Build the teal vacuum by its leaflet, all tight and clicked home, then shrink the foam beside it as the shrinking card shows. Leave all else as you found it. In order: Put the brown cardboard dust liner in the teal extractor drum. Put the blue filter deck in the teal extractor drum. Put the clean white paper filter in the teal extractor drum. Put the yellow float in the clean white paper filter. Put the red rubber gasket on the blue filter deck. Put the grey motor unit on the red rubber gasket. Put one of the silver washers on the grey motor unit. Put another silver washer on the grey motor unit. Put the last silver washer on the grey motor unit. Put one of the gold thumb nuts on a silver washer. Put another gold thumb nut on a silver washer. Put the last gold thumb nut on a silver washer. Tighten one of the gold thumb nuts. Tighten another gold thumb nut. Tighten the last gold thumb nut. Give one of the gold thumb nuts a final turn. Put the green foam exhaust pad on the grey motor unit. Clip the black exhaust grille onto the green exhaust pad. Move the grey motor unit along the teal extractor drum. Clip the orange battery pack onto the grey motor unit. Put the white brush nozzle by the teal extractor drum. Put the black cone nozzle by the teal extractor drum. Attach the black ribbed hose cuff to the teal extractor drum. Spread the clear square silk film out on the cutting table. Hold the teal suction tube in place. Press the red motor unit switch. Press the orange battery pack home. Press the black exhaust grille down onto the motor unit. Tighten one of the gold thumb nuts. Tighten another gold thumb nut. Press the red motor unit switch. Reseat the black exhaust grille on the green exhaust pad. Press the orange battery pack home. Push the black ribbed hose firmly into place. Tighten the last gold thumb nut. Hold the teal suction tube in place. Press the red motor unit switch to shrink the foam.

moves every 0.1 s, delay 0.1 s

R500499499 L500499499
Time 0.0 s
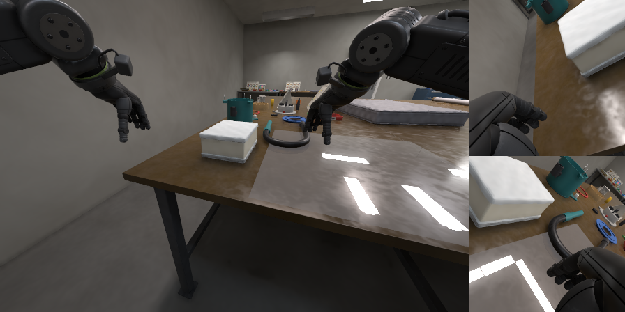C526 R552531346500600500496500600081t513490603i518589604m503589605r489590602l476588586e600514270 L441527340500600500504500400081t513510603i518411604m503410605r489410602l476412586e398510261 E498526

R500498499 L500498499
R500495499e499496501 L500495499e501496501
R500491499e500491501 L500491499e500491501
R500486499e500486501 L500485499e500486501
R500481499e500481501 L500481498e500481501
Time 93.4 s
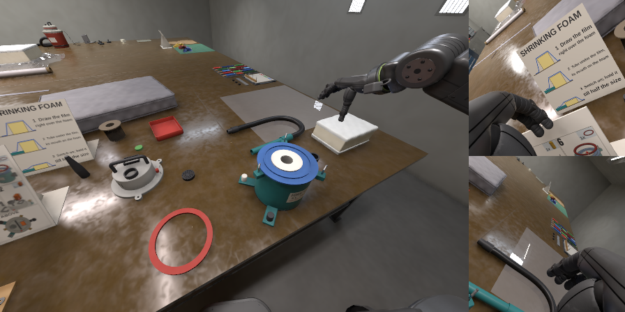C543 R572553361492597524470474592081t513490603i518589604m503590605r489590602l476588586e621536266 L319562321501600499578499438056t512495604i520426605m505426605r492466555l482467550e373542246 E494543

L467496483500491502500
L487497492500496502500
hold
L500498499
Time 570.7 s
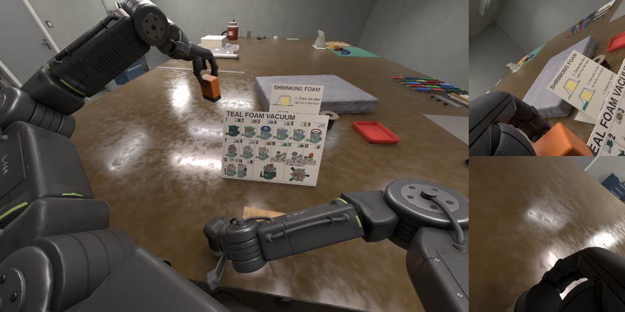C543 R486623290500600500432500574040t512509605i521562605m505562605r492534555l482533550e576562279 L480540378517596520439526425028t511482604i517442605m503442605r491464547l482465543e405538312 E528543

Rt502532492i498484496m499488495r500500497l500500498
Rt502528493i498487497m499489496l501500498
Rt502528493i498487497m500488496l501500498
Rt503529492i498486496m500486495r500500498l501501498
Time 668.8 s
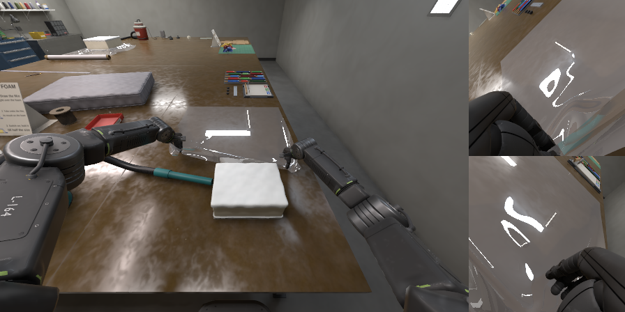C543 R563639386500600500502500600060t512506604i517586605m504571605r490572602l477569592e585592291 L435622392500600500499500400000t512469606i514459605m504460606r489462602l477460592e411554301 E500543

Rt501505500r500495500l500497500
Rm500496501r500495500l500497500
R501500499t501505501m500496501r500495500l500497500
Rt500505500m500496500r500495500l500497500
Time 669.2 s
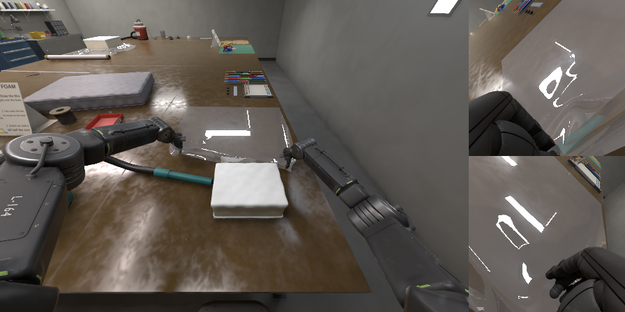C543 R563639386500600500502500600055t513509604i517586605m504567605r490566603l477566592e585592291 L435622392500600500499500400000t512469606i514459605m504460606r489462602l477460592e411554301 E500543

Rt500504500m500495500r500495500l500497500
Rt500504500m500495500r500494500l500497500
Rt500504500m500496500r500494500l500497500
Rt500504500m500496500r500494500l500497500
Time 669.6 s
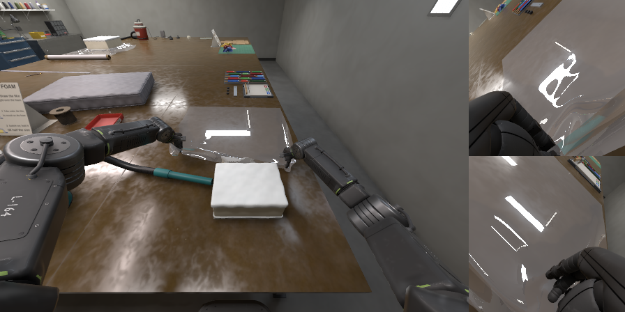C543 R563639386500600500502500600049t513513605i517586605m504562605r490560603l477562592e585592291 L435622392500600500499500400000t512469606i514459605m504460606r489462602l477460592e411554301 E500543

Rt500504500m500496500r500494500l500496500
Rt500504500m500496501r500494500l500496500
Rt500504500m500496500r500494500l500495500
Rt500504500m500495500r500494500l500494500
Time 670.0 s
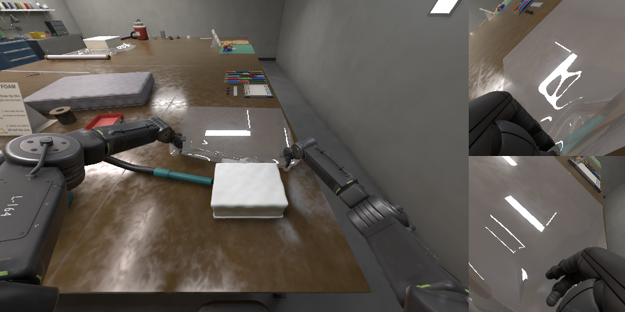C543 R563639386500600500502500600043t513516605i517586605m504557605r490552603l477558592e585591291 L435622392500600500499500400000t512469606i514459605m504460606r489462602l477460592e411554301 E500543

Rt500505500m500495500r500494499l500494500
Rm500495500r500494499l500494500
Rt500505500m500495500r500494500l500494500
Rt500505500m500495500r500495500l500494500
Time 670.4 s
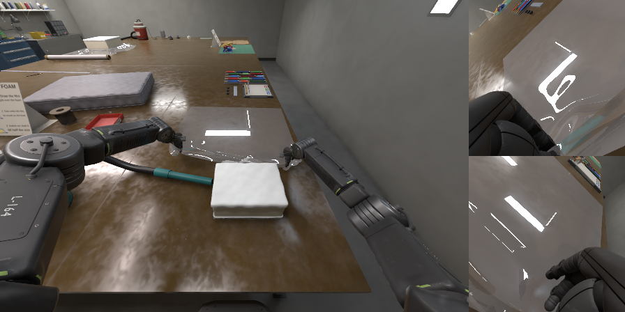C543 R563639386500600500502500600037t513519605i517586605m504551605r490545602l477550592e585592291 L435622392500600500499500400000t512469606i514459605m504460606r489462602l477460592e411554301 E500543

Rt500506500m500495500r500495500l500494499
Rt500506500m500495500r500495500l500494499
Rt500506500m500495500l500494500
Rt500506500m500495500
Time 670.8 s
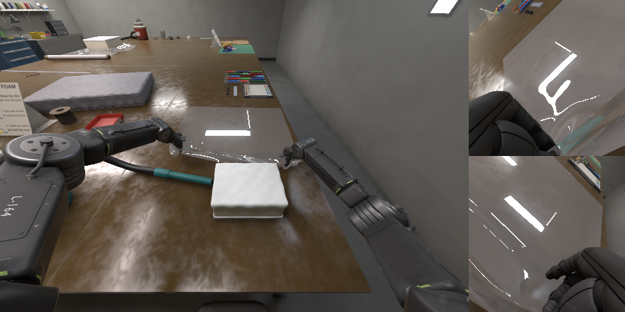C543 R563639386500600500502500600028t512525605i517586605m504544605r489539603l476542592e585591291 L435622392500600500499500400000t512469606i514459605m504460606r489462602l477460592e411554301 E500543

Rt500507500m500495500l501498500
Rt500507500m500495500
Rt500507499
Rt500509499
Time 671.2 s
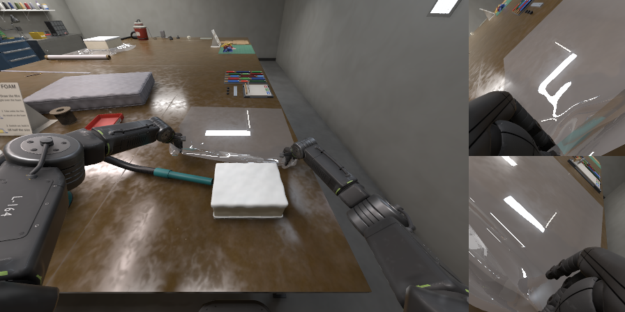C543 R563639386500600500502500600022t512529606i517586605m504540606r490538602l477540592e585591291 L435622392500600500499500400000t512469606i514459605m504460606r489462602l477460592e411554301 E500543

Rm500498499
Rt501510497i500498501m500497498r500519500l498512501
Rt502517494i500494501m500494497r500518500l500518500
Rt502520492i500492502m501493497
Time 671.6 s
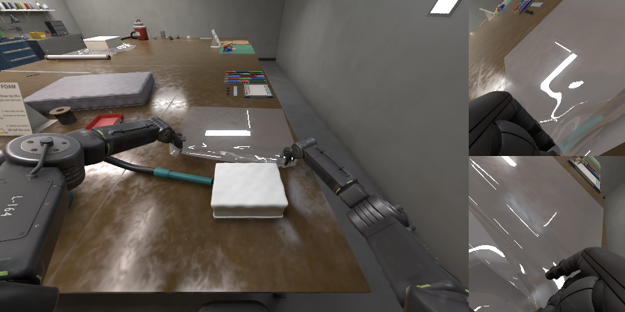C543 R563639386500600500502500600019t512531606i517585606m503541606r489546603l476545592e586591291 L435622392500600500499500400000t513469606i514459605m504460606r489462602l477460592e411554301 E500543

R501501498m501493497
hold
R501501498
hold
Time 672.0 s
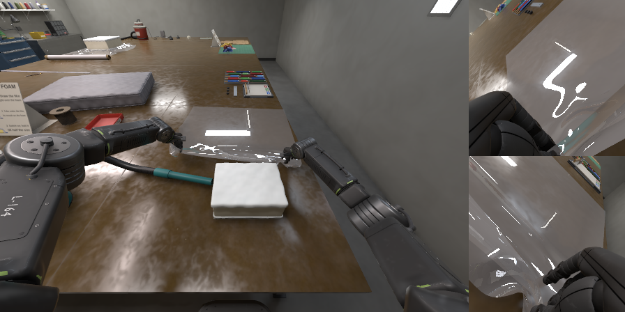C543 R563639386500600500502500600011t515536604i517578607m503541606r490556602l477558592e586592291 L435622392500600500499500400000t513469606i514459605m504460606r489462602l477460592e411554301 E500543

Ri500499500
hold
R501500499
hold
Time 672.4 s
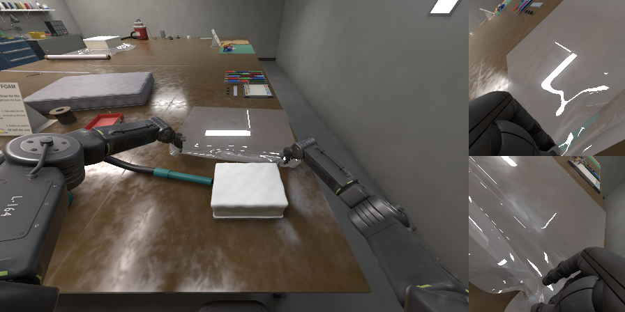C543 R563639386500600500502500600009t515537604i517577607m503541607r490556602l477558592e586592291 L435622392500600500499500400000t513469606i514459605m504460606r489462602l477460592e411554301 E500543

hold
hold
R501500498
R501499498
